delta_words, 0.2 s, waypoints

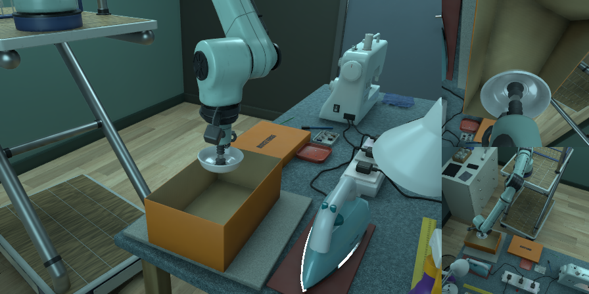R -1 342 622, 0 100 0, -99 0 -10, 0. Camera 477, 0 44 90, 100 0 0

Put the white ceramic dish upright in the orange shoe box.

R down 10 away 1
